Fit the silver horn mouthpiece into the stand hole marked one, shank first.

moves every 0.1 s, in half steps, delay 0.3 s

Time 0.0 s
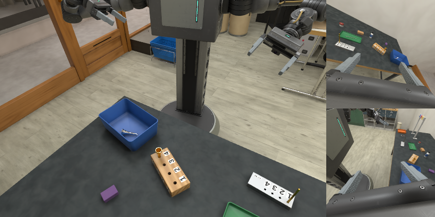C542 R445574476581548465476474407110e365579545 L577590405430537439429472565110e674563488

hold
R500504500 L500504500
R500514500e500516500 L500516500e500516500
R500530500e500532500 L500530500e500532500
R500544500e500546500 L500544500e500546500
R500554500e500552502 L500554500e500548500
R500560500e500554506 L500560500e500550500
R500556500e500552504 L500556500e500550500
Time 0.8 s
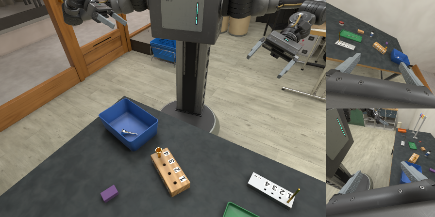C542 R445579476581548465476474407110e365585545 L577595405430537439429472565110e673568488

R500552500e500550502 L500550500e500550500
R500548500e500550500 L500548500e500550500
R500548500e500548500 L500548500e500550500
R500548500e500548500 L500548500e500548500
R500546500e500548498 L500546500e500548500
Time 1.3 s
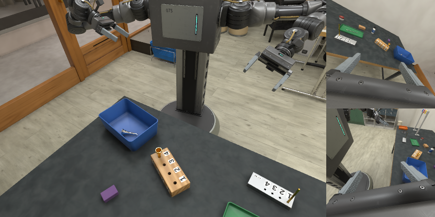C542 R445593476581548465476474407110e365598546 L577609404430537439429472565110e673581488

R500538500e500544494 L500538500e500548500
R500524500e500532494 L500524500e500538500
hold
hold
R500500502
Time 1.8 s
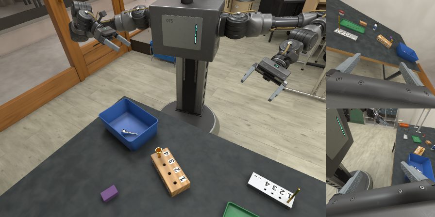C542 R445604476581548465475474407110e365609545 L577619404430537439429472565110e674593488

hold
hold
L484504487500502496500
L463506469498504490500
L435506454495508480500
L414508451495512470500
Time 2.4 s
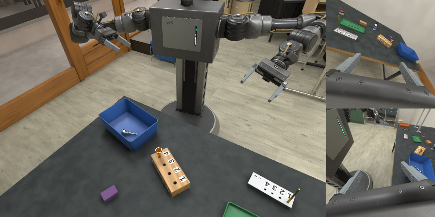C542 R445604476581548465476474407110e365609545 L577620404430537439429472565110e673593486

L401506455497514466500
L393504463497514464500
L389502471497514466500e381488338
L387500477499514468500e369470356
L387500483499516470500
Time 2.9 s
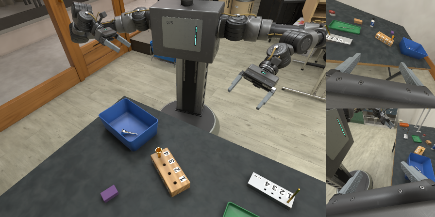C542 R445604476580548465475474407110e365609545 L557621393434550444431489572110e658595449

L388502487499516470500
L386502492499516472500
L386502496501516472460e360438436
L384502500501518474460e367418458
L386500502499518474460e365426470
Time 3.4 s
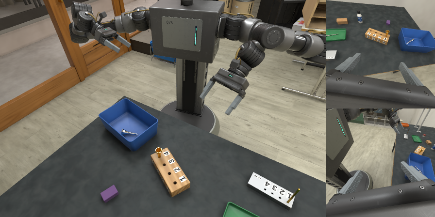C542 R445604476581548465476474407110e365609545 L529622388442566453442507581110e625587419

L386504504501518474460e363438480
L386506506501520474460e360444492
L386506506503522476460e360452502
L386506510503522476473
L386512512503524476500e355466523
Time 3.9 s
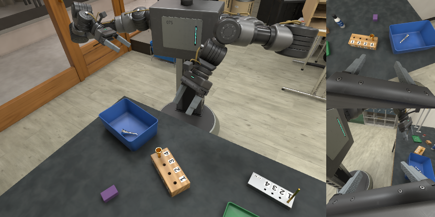C542 R445604476581548465476474407110e365609545 L500623388452579462458518589067e590570411

L388514513503526474500e351464539
L394516513505528474500e349476549
L398520513507528474500e344496559
L410528513509528476500e346510569
L422536514509528476500e349518585
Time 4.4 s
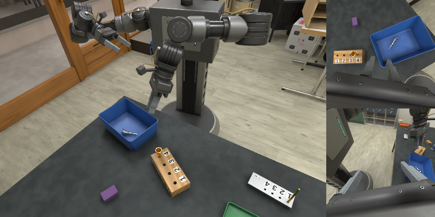C542 R445604476581548466476474407110e365609545 L472626390465590474482521596033e552562418

L440538512509524480500e367530586
L454538507508518486500e386544580
L472532503504508492500e433538548
L488526500e476520515
L498514498500500500500
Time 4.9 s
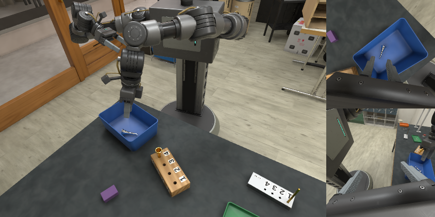C542 R445604476581548466476474407110e365609545 L452634393480597489509513599033e516568438

hold
L500502500
hold
hold
hold
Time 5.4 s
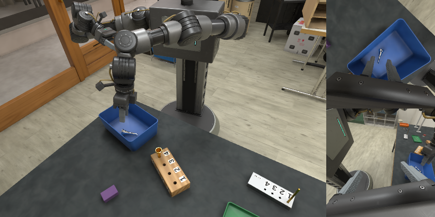C542 R445604476581548466476474407110e365609546 L449638394482598490512512599033e513571440

L496518500500502500500
L490538498
L486562496498504498500
L486572492
L488570494
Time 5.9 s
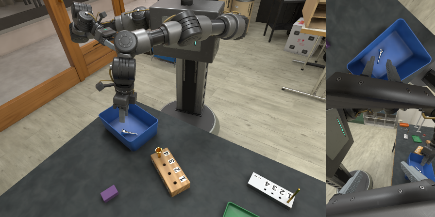C542 R445604476581548465476474407110e365609546 L449641394482598491513512599033e512573440

L490556494e490540500
L492540496e498520498
L496526498e500512496
L498512498e504500496
Le502500498
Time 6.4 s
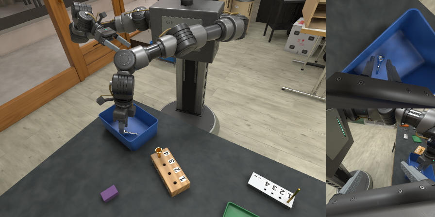C542 R445604476581548465476474407110e365609546 L446657392483598490514512598033e508584441

hold
L500498500500500500467
hold
hold
hold
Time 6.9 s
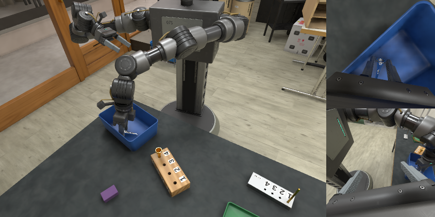C542 R445604476581548465476474407110e365609545 L445659392483598490514512598033e509584441

hold
hold
L504480502
L508458502
L518426499502496502500
L528408497502490504500
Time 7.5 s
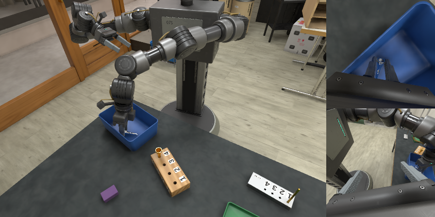C542 R445604476581548466476474407110e365609545 L445659392483598490514512598024e509583440

L534406487498482512500
L531420479493478520500
L529436471489478528500
L529448467487480532500
L529458463487482534500
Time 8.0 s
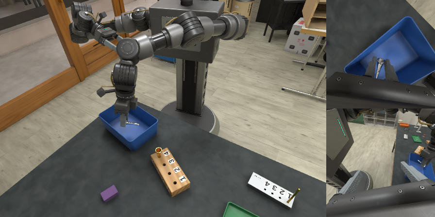C542 R445604476581548465476474407110e365609545 L451640391478597487505514599024e522566433

L531462459489484534500
L535468455489484536500
L538474449489484536500
L542480445489486536500
L542482441491486536500
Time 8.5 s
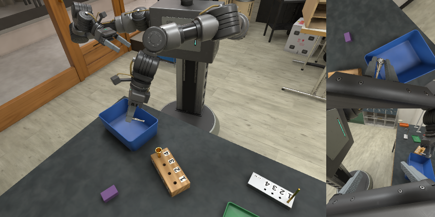C542 R445604476581548465476474407110e365609545 L458628381456585471483523596024e550561419

L546488437491486538500
L548492434491488538500
L550496432493488538500
L550496430493490540500
L552502430493490540500
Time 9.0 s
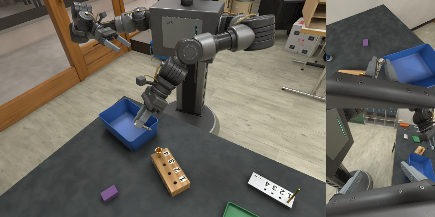C542 R445604476581548465476474407110e365609545 L469623367436565458463523590024e575571411

L552506430493492540500
L550508434493492540500
L548510436493494540500
Re500500498 L546514439493494542500e536578503
L544518443493496542500
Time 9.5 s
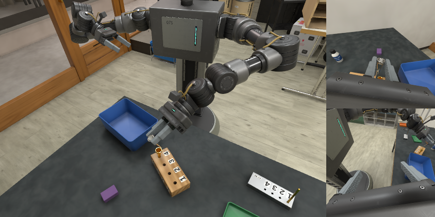C542 R445604476581548465476474407110e365609545 L482624349423538449449512585024e594589409

L540524447491498538500
L537528453489498532500
L527536465491498520500
L515536480494500510500
L506530492
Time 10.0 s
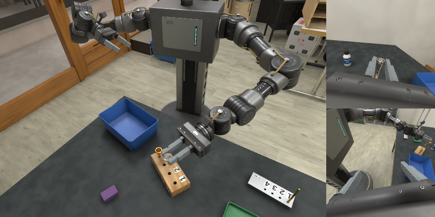C542 R445604476581548465476474407110e365609545 L493628335417507444444499583024e600608410

L502524498
L500514500
L498508500
hold
L500500500
